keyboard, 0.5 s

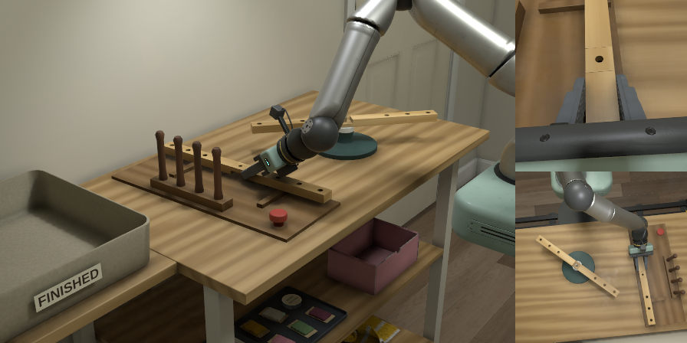R -22 652 1454, -64 59 50, 61 0 79, 32. Base. Camera 687, -1 41 91, 100 2 0

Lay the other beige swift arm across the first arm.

> d19 r64 w13 e5 x10
